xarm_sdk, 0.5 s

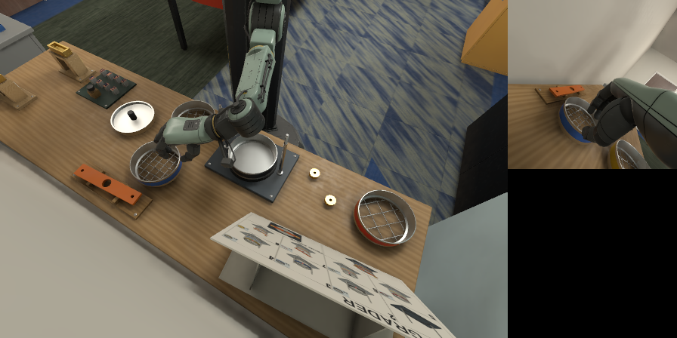R 453 -382 89, -14 -40 -91, -29 -86 42, 29, tips 19 32 149, 27 81 149, 5 79 150, -16 80 146. Base. Camera 868 -249 656, -48 12 -87, 23 97 0
arm.set_servo_cartesian([453.4, -381.6, 89.0, 155.0, -0.1, -18.9])
arm.set_gripper_position(212)
arm.move_thumb(19.5, 32.2, 148.5)
arm.move_index(27.2, 81.0, 149.5)
arm.move_middle(5.2, 79.0, 149.7)
arm.move_ring(-16.1, 80.4, 145.6)
base.move(0.0, 0.0, 0.0)

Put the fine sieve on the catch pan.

arm.set_servo_cartesian([454.3, -382.7, 50.3, 155.0, -0.1, -18.9])
arm.set_gripper_position(95)
arm.move_thumb(19.6, 40.8, 148.6)
arm.move_index(27.2, 75.5, 149.5)
arm.move_middle(5.3, 69.7, 149.6)
arm.move_ring(-16.1, 68.7, 145.7)
